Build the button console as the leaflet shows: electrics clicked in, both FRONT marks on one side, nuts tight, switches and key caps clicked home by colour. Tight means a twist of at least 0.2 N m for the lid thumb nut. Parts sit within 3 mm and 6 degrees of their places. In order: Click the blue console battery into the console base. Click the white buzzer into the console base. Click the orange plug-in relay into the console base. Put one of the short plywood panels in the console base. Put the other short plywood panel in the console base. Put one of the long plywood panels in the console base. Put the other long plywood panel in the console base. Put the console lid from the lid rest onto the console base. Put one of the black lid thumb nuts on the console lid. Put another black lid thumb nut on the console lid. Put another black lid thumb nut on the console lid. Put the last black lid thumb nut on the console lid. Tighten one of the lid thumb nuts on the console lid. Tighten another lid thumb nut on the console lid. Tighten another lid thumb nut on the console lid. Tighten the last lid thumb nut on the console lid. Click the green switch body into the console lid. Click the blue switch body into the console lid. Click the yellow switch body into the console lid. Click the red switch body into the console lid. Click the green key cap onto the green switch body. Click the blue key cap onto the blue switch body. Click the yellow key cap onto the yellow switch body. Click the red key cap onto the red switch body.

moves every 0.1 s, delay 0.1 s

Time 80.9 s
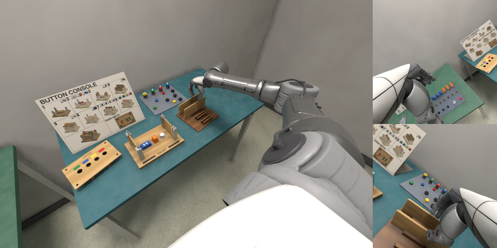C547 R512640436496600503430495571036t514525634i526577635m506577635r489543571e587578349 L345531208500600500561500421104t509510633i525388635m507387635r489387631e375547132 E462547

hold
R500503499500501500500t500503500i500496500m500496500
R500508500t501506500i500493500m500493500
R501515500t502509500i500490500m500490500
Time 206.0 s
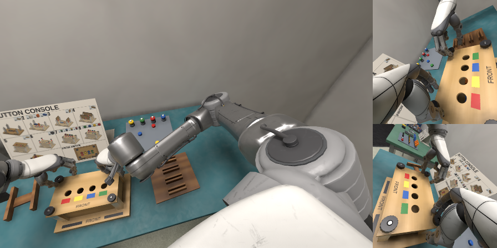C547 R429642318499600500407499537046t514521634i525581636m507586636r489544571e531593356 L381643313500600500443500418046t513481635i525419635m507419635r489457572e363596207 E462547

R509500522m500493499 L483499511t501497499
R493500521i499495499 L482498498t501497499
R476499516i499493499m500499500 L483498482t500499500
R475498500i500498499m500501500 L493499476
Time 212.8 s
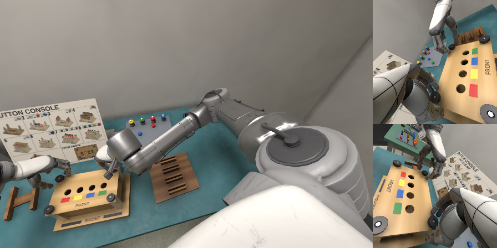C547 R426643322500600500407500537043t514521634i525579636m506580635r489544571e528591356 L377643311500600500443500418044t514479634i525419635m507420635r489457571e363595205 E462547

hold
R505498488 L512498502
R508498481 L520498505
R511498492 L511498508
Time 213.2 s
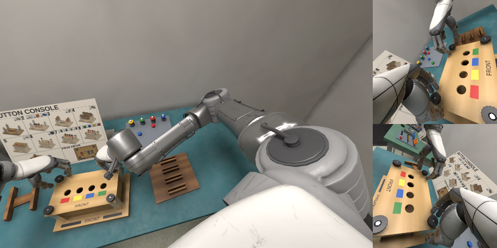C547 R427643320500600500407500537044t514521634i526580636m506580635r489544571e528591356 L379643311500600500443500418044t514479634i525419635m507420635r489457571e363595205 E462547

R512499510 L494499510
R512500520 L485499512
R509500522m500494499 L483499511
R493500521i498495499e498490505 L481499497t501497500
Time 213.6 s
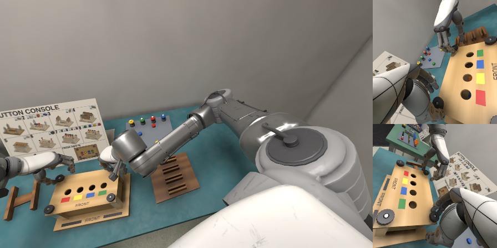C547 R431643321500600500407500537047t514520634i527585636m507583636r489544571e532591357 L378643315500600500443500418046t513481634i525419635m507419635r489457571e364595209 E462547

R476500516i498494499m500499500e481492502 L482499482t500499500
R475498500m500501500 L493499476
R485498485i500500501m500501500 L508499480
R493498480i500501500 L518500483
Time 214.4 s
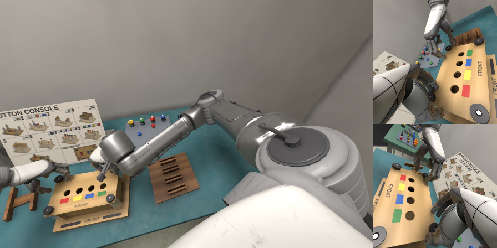C547 R425643318500600500407500537044t514521634i525581635m507581635r489544571e526593355 L381643309500600500443500418043t514479634i525420635m507419635r489457571e364596204 E462547

R518501513 L493499518
R513501521t500499500 L485499513
R509500521i500499500m500494499 L483499511
R493500520i499495500 L482499497
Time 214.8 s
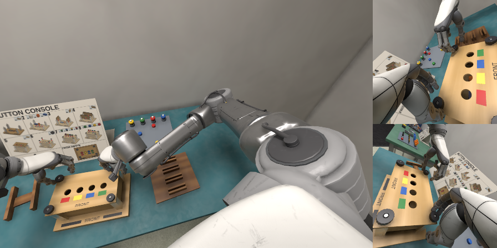C547 R430643321499600500407499537047t514521634i526585635m507583635r489544571e532591357 L378643315500600500443500418046t513482634i525420635m507419635r489457571e363595209 E462547

R476499515i499494500m500499500 L482499481
R476498500i500498500m500501500 L493499476
R485498486 L508499480
R492499480i500501500e484505495 L518500483
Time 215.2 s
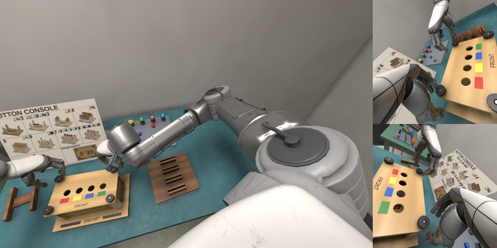C547 R424643326500600500407500537043t514521634i525580635m507580635r489544571e528589356 L372643311500600500443500418045t514479634i525417636m507419635r489457571e362594204 E462547

R496499479e486504496 L521499487
R509499479t501505500 L523500502i500504500
R523499483t501506500 L521500519i500501500m501505499
R525500498t500502500 L508499523i500499500m500501500
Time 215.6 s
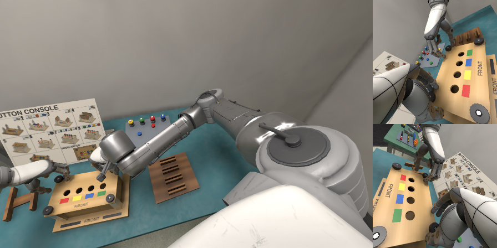C547 R423643319500600500407500537045t513519634i525581635m507581635r489544571e524591355 L379643307499600500443500418044t514479634i525420635m507418636r489457571e363596201 E462547

R519500513 L493499518i500499500
R514500520t500499500 L484499513
R509500521m499494499 L483499511
R492501520i499494500e498491504 L482499497
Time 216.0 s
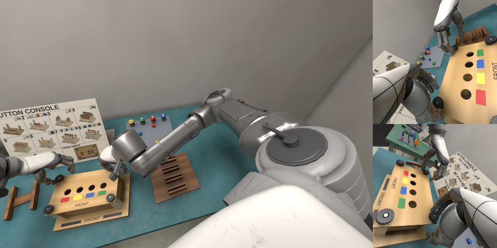C547 R431643321499600500407499537047t514521634i527586636m507583635r489544571e532591357 L378643315500600500443500418046t513481634i525420636m507420636r489457571e364595209 E462547

R476500516i499493499m500499500e480492502 L482498481
R476498500i500498500e476498498 L493499476
R485498485m500501500e481504495 L508499480
R492498480i500501500e484506494 L518500483
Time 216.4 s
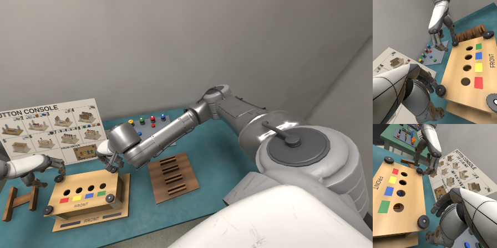C547 R424643326500600500407500537043t514521634i525579635m507580635r489544571e528588357 L372643311500600500443500418045t514479634i525417636m507419636r489457571e362594204 E462547

R496499479 L521499487i500506500
R509499479t501505500 L523500502i500504499m501503499
R523499483t501506500 L521500519i500501500m501505499
R525500498t500502500 L508499523i500499500m500501499
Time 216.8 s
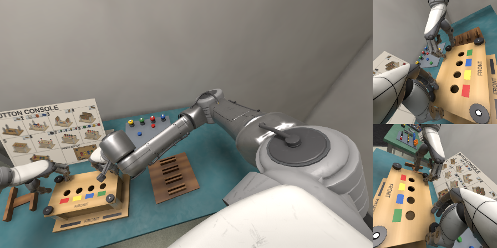C547 R423643319500600500407500537045t513520634i525580635m507581635r489544571e524591355 L379643307499600500443500418044t514479634i525420636m507418636r489457571e363596201 E462547

R519501513 L493499518
R513501521t500499500 L485499513
R509500521m499494499 L483499510
R493500520m500497500e498489505 L482499497
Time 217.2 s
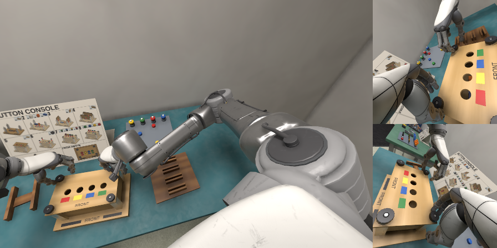C547 R431643323500600500407499537046t514521634i527586636m507582635r489544571e534590357 L377644316500600500443500418045t513481634i525419636m507420635r489457571e364595210 E462547

R476499515i499494500m500499500e480492502 L482498482
R476498500e476498498 L493499476
R485499486i500499500m500501500e481504496 L508499480
R492498480i500501500 L518500483
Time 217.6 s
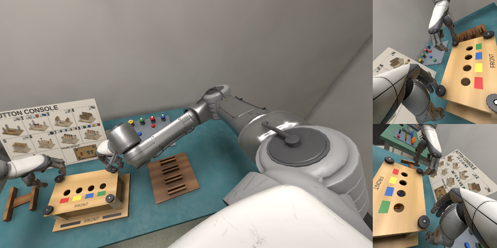C547 R424644326500600500407500537043t514521634i526580636m507580635r489544571e528588357 L372643311500600500443500418045t514479634i525417636m507419635r489457571e362594204 E462547

R496499479 L521499487i501506500
R509499479t501505499 L523500502i500504499m501503500
R523499482t501506499 L520500519i500501500m501505500
R525500498t500502500 L508499523m500501500
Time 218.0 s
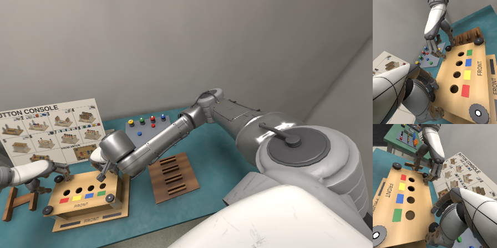C547 R423643319500600500407500537045t513520634i526581636m507581635r489544571e524591355 L379643307499600500443500418044t514479634i526420636m507418635r489457571e363596201 E462547

R519500513 L494499518i500499500
R514500521m500496500 L485499513
R509500521t500499500m499493499e515488507 L483498510
R492500520i498494499e498489505 L482498497
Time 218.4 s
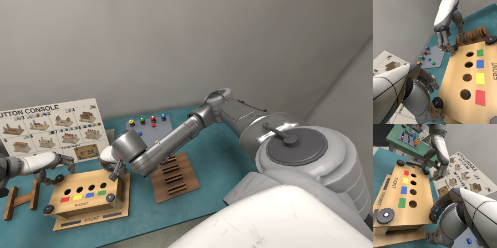C547 R431643321499600500407499537047t514522634i527586636m507583636r489544571e532591357 L378644315500600500443500418046t513481634i526420635m507419635r489457571e364596209 E462547

R476500515i499493499m500499500e480493501 L482498482
R476499500i500498500m500501500 L493500476
R485498486 L507499480
R492498480i500501500m500501500 L518500483
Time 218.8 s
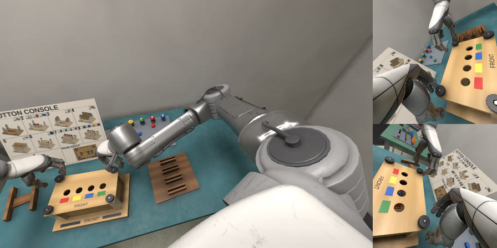C547 R424644326500600500407500537043t514521634i525580635m507580635r489544571e528588357 L372643311500600500443500418045t514479634i525417636m507419635r489457571e362594204 E462547

R496498479 L521499487i500506500
R510499479t501505500 L523500502
R523499483 L520500519m501505499
R525500498 L508499523i500499500m500501500
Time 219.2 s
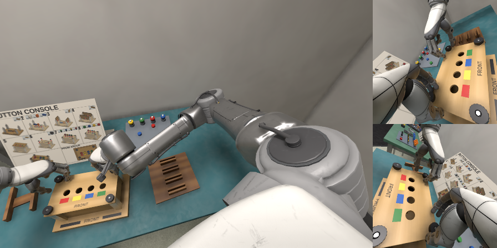C547 R423643319500600500407500537045t514520634i526581635m507581635r489544571e524591355 L379643307500600500443500418044t514479634i525420636m507418635r489457571e363596201 E462547

R518500513t500500499e519493506 L494498518i500499500
R513501521t500499500e519488508 L485499513
R509500522m500493499 L483499510
R493500521i499494500 L482499497
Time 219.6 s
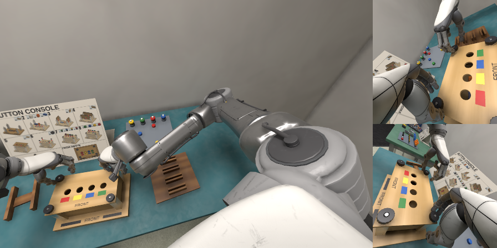C547 R431643322500600500407500537047t514521634i527586636m507582635r489544571e534589358 L377644316500600500443500418045t513480634i525419636m507420635r489457571e364595210 E462547

R476499515i499493500m500499500 L482498482
R475498500i500498500m500501500 L493499476
R487498486 L507499482
R503498483i500501500 L516499495
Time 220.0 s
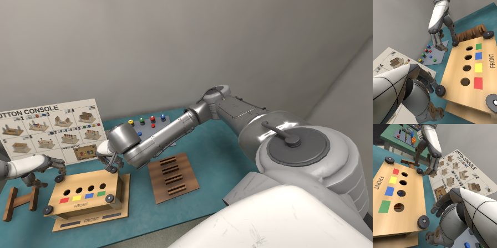C547 R424644326500600500407500537043t514521634i526579635m507580635r489544571e528588357 L372644310500600500443500418045t514479634i525416636m507420635r489457571e362594204 E462547

R512499486 L515499506i500506499
R511500493t500502500 L511499508
Rt500501500 Li500501500
hold
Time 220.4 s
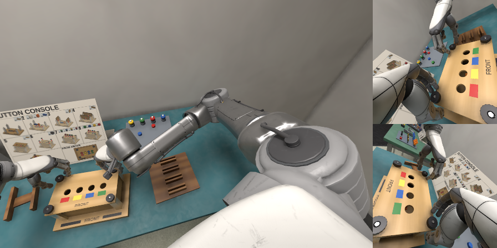C547 R426643321500600500407500537044t514521634i526580635m507581635r489544571e527591356 L377644311500600500443500418043t514479634i525420635m507419635r489457571e363595205 E462547

hold
R504498488e497500500 L512498501
R508498481e496502499 L521498504
R511499492 L511498507
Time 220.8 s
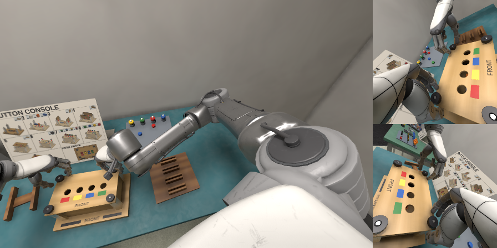C547 R427643319500600500407500537043t514521634i526580635m507581635r489544571e527591356 L380643312500600500443500418043t514479634i525420635m507419635r489457571e364596206 E462547

R512499510 L493498510
R512500520 L484499512
R509500522m499494499 L483499511
R493500521 L482499498
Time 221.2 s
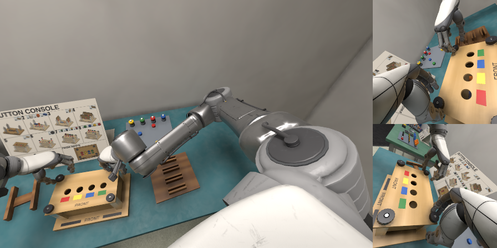C547 R430643321500600500407500537047t514521634i527585636m507583636r489544571e532590357 L378643316500600500443500418045t513481634i525420635m507419635r489457571e364595210 E462547

R476499516i498494499m500499500 L483498482
R475498500i499498500 L493499476
R485498485m500501500 L507499479
R492498480i501501500e484504495 L518500483
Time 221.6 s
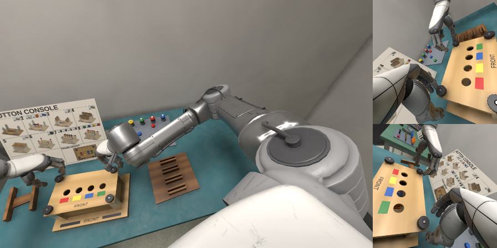C547 R423643326500600500407500537043t514521634i525580635m507580635r489544571e526589356 L372643310500600500443500418046t514479634i525415636m507419635r489457571e362594203 E462547

R496498479 L522499487
R509499479t501506499 L523500503i500504500
R523500482 L520500519i500501500m501504499
R525500498t500502500 L508499523m500501500
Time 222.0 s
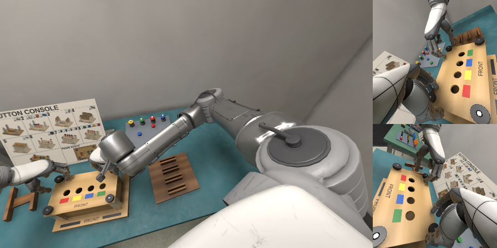C547 R424643318500600500407500537044t514521634i526581635m507581635r489544571e526592356 L380644309500600500443500418043t514479634i525420636m507419635r489457571e364596205 E462547

R518500513 L493499517i500499500
R513500521t500499500 L485499513
R509500521m500494499e515488508 L483499511
R493500521i498495500 L482498497
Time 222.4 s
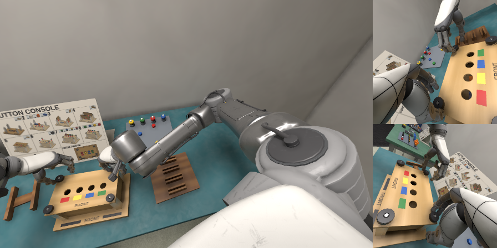C547 R431643322500600500407500537047t514521634i528586636m507582635r489544571e533589358 L377644316500600500443500418045t513481634i525420636m507420635r489457571e364595211 E462547

R476499516i498493500m500499500 L482498482
R475498500i499498500 L493499476
R485498485 L508499480
R493499480i500501500 L519499483
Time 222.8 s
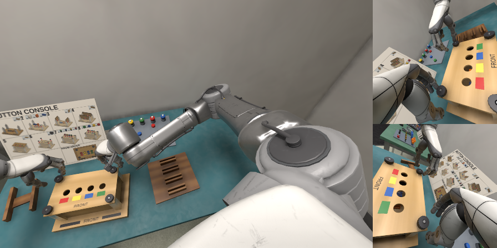C547 R424643326500600500407500537043t514521634i525580636m507580635r489544571e527588357 L371643311500600500443500418044t514479634i525418636m507420635r489457571e362594204 E462547

R496499479 L522499487i501505499
R509499479t501505500e498505497 L523500503
R523499483t501506500 L520500519i500501500
R525500498t500502500 L507499523
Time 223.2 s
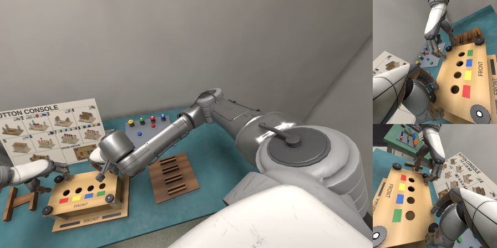C547 R424643318500600500407500537044t514520634i525580635m507580635r489544571e525591356 L380643309500600500443500418043t514479634i526420635m507419635r489457571e364596205 E462547

R519500513 L493499518
R514500521t500499500 L485499514
R509500521m499494499 L484499510
R492500521 L482498496
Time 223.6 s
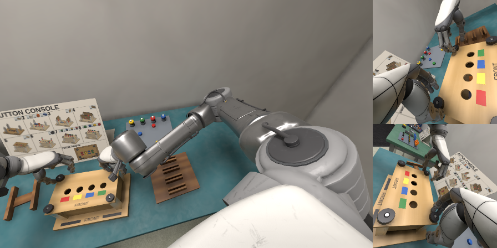C547 R431643322500600500407500537046t514521634i527586636m507582635r489544571e533589358 L377644316500600500443500418044t514480634i526420635m507419635r489457571e364595211 E462547

R476499516i499494499e480491502 L482498481
R476498500i500498500m500501500 L493499477
R485498485 L507499480
R492499480i500501500 L518500482
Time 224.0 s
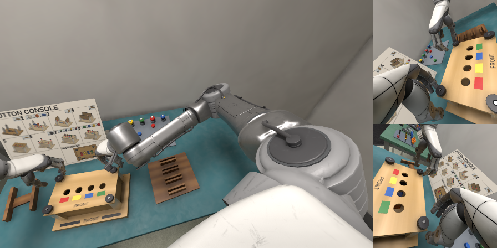C547 R424643326500600500407500537043t514521634i525580635m507580635r489544571e527587357 L371643311500600500443500418045t514479634i525416636m507419635r489457571e362594204 E462547

R496499478 L522499486i500506499
R510499478t501504500 L523500503
R523499480t501507500 L520499520
R524500497 L507499524i500499500
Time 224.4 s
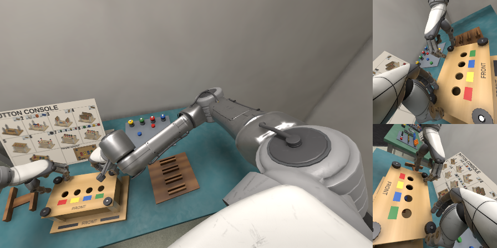C547 R423643319500600500407500537046t513518634i525581635m507581635r489544571e523590355 L379643308499600500443500418043t514479634i525420635m507419635r489457571e363596201 E462547

R517500513t500501500 L493499518
R512500521t500499500e518488508 L484499514
R508500522m500499500 L483499511t501495500
R491499520i499496500 L481498497t501494499
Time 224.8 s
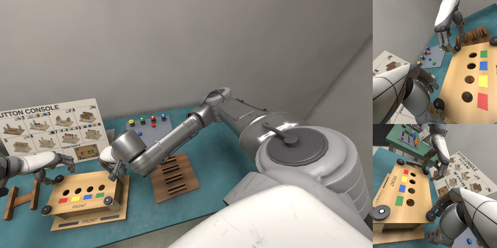C547 R431643323500600500407500537044t514522634i526583635m507581635r489544571e533588358 L377643316500600500443500418047t513482634i525420635m507419635r489457571e364595211 E462547

R475498514 L482499481
R476498498 L493499476t500499500
R486498485 L507499480t500501500
R493499480 L518499483
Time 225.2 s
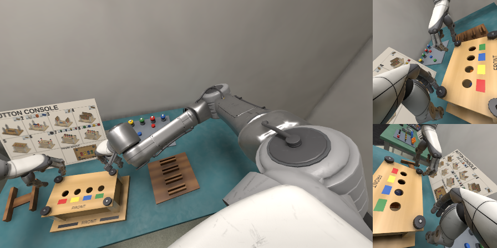C547 R423643326500600500407500537043t514521634i525580635m507581635r489544571e526588357 L372643310500600500443500418043t514478634i525417635m507419635r489457571e363594203 E462547

R496499480 L521499487t500501500
R510499478e498505497 L523500503i500503500
R523499480t501506499e512505500 L520499520i500501500
R524500497e519500503 L507499523
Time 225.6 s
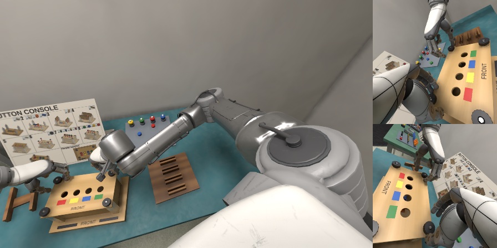C547 R423643319500600500407500537046t513518634i525580635m507581635r489544571e523590355 L379643308499600500443500418043t514479634i525419635m507419635r489457571e363596201 E462547

R518501513t500501500 L493499517
R513500521t500499500 L484498514
R508500522 L482499512
R491500520 L481499498t501495500
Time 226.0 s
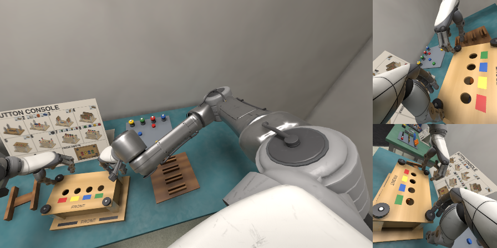C547 R430643322500600500407500537044t514522634i526583636m507581635r489544571e531589357 L378644316500600500443500418047t513482634i525420635m507419635r489457571e364596210 E462547

R475499514 L482499481
R475498498 L493499475t500499500
R486498485 L507499479t500501500
R493499480e484504496 L518499483
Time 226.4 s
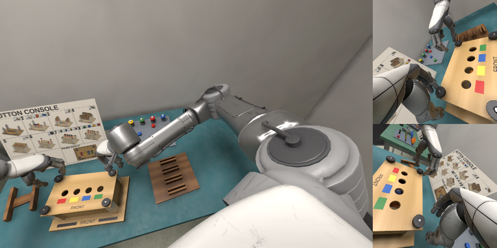C547 R423643326500600500407500537044t514521634i525580636m507581635r489544571e526589357 L372643310500600500443500418044t514478634i525416635m507419635r489457571e363594203 E462547

R497499480 L521499488
R510499479 L524500503
R523499481 L521499520
R524500497 L507499523
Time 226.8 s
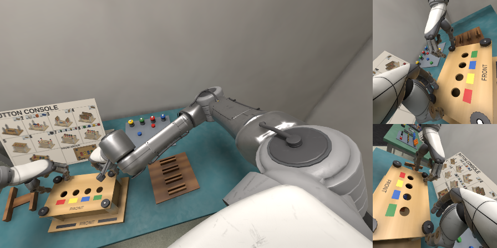C547 R423643319500600500407500537046t513519634i525580636m507581635r489544571e523590356 L379643308499600500443500418043t514479634i525420635m507419635r489457571e363596201 E462547

R518500513 L492499517
R513500520 L484499514
R508500521 L482499511
R490499519e496490504 L481498498t501495500
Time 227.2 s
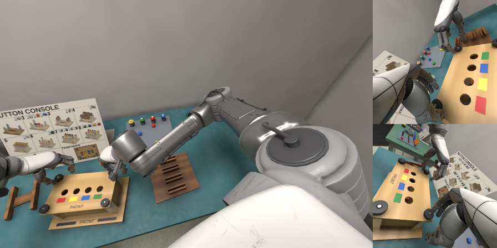C547 R431643322500600500407500537045t514521634i525582636m507581635r489544571e531590357 L378643316500600500443500418047t513483634i525420635m507419635r489457571e363596210 E462547

R474499515e479491502 L481498482
R476498499 L493499476t500499500
R488498486 L507499481
R503498483 L516499495t500501500
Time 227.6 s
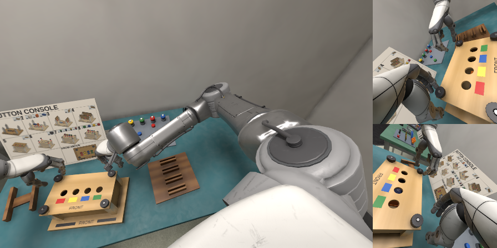C547 R423643326500600500407500537044t514521634i525580636m507581635r489544571e526587357 L372643310500600500443500418044t514478634i525417635m507419635r489457571e363594203 E462547

R512499486 L515499506
R511500493 L510499508
hold
L501499501
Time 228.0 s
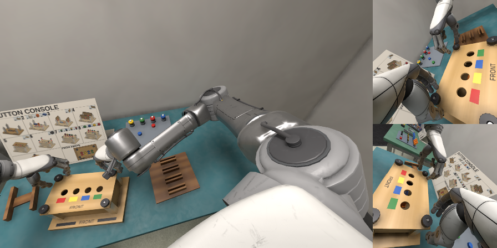C547 R426643321500600500407500537044t514521634i525580636m507581635r489544571e527589357 L376643312500600500443500418043t514479634i525420635m507419635r489457571e363595205 E462547

hold
R501498498500497500500t500501500i500498500m500498500 L500499499500497500500t500498500i500501500m500502500
R501498492500482500500t501505500i500495500m500494500 L499499500500481500500t501495500i500504500m500505500
R500499486500465500500t501508500i500491500m500491500e502471512 L497499501500464500500t501491500i500508500m500509500
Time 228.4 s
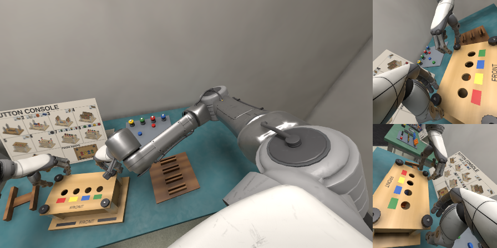C547 R426643321500600500407500536043t514521634i525580636m507580635r489544571e527589357 L376643312500600500444500417043t514479634i525420635m507420635r489457571e363595205 E462547

R500500489500456500500t502510501i500490500m500490500 L499499501500456500500t502490500i500510500m500510500
R500498496499457500500t502510501i500489500m500490500 L501499500501458500500t502489500i500511500m500511500
R501498501498473500500t501509500i500494500m500495500 L501500500501473501500t501496500i500504500m500505500
R501498501499490501500t500501499i500499499m500499499 L501500500501489501500t500501500i500500499m500501500
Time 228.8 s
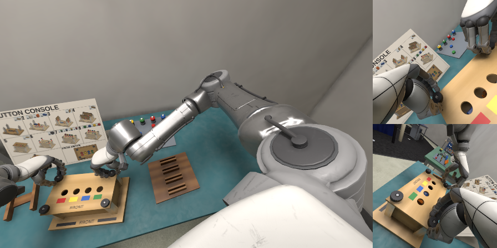C547 R425644317501600501402501481022t515530635i525568636m507569636r489544571e526574362 L375643312501600499496500400022t515468634i526430635m507431636r489457571e368604201 E462547

Rt501514495i499494497m500494497r500500498 Lt501487496i499505498m500507497r500500498
Rt502525490i498487495m500488494r500500497 Lt503472490i498512496m499512494r500500497
R500498500499500500500t504534486i497482494m499484493r500500497 Lt503471489i498513496m499513494r500500497
Rt504534485i497482493m499484492r500500497 Lt503474490r500500497
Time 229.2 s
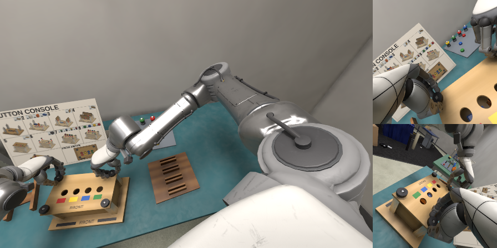C547 R425644317500600500404500473019t516533634i525567635m507567635r489544570e526571363 L375643312500600500506500400019t516467634i525431635m507433635r489457570e370607200 E462547

Rt504535484i497482493m499483492r500500497 Lt503471488i498515495m500513494r500500497
Rt504535484r500500497 Lt503468487i498517495m500515494r500500497
R501498500500502500500t504534485m499485493r500500497 L502499500500502500500t504464484i497518494m500516492r500500497
R501498499501514500500t503533486i498483494r500501497 L502499500500514500500t504464484r500499497
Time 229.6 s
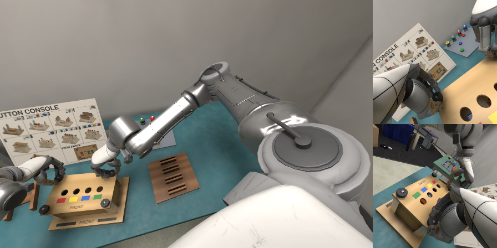C547 R425644317500600499404500473017t516533634i525567635m506566635r489544565e526571363 L375643312500600500505500400017t516466634i527432635m506434635r489457566e370607200 E462547

R500498499501528500500t503531487i498484494m500486494r500501497 L502499500500528500500t504466485i496517494m500515493r500499497
R500498500500536500500t503530488r500501497 L502499500500535500500t503470488i497515495m500513494r500499497
R501498500500537501500t502529489i497486495m500487494r500501498e494534486 L501499499500537500500t502478492i498511496m500509496
R501498499501537501500t502528489m499487494 L501499499500537500500t501479493i499510497r500499498e489478521
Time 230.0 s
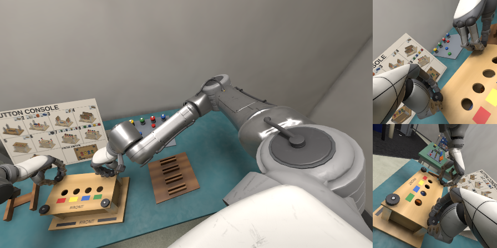C547 R425643318501600499401501511018t516533634i527566635m507567635r489545561e527585358 L375643312500600500467500406018t516466634i525432635m507434635r489455562e363596203 E462547

R500498499501537500500t502527490i497487495r500501499 L501499499500536500500t502478492i499511497
R501498499501538500500t502526491i497488496m499488495 L502499499500537500500t502475491i498514496m500511496r499498499
R501498499501538500500t502526491 L502499499499537500500t502471488i498516494m500513494
R501499500501538499500t502525491e472524477 L503499499499537499500t503469487i497519493m500514494
